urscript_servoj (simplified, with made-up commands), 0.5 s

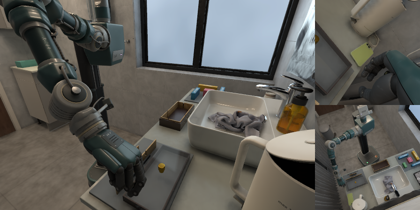R joints -21 114 -34 83 36 10 70, 434 -640 118, 7 -20 -98, 100 -4 8, 17, tips 15 31 124, 24 63 125, 6 63 125, -10 41 66, -21 39 60. Torso joints 717. Base. Camera 556 -849 426, -21 88 -42, 97 23 0
servoj([-0.3656, 1.9836, -0.6016, 1.4460, 0.6278, 0.1674, 1.2241])
rq_move(209)
set_thumb([0.015, 0.031, 0.124])
set_index([0.024, 0.063, 0.125])
set_middle([0.006, 0.063, 0.125])
set_ring([-0.010, 0.041, 0.066])
set_little([-0.021, 0.039, 0.060])
set_torso([0.717])
set_base([0.000, 0.000, 0.0000])

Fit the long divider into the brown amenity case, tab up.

servoj([0.2954, 1.8305, -0.9661, 1.7292, 0.4014, -0.2764, 1.1183])
rq_move(208)
